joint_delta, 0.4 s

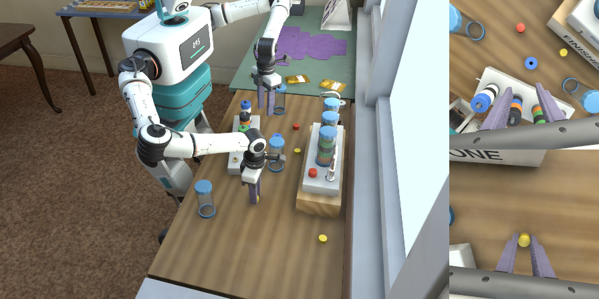R joints 78 47 -99 94 -99 73 -137, 473 -251 16, 0 0 -100, 9 -100 0, 25. L joints 104 26 -105 112 -81 77 -41, 384 72 159, -1 -1 -100, 83 -56 0, 50. Torso joints 350. Base. Camera 795 -985 946, -38 65 -66, 89 45 -7

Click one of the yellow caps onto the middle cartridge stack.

R533505516548517543535475 L430452488337465487228500 B500500500
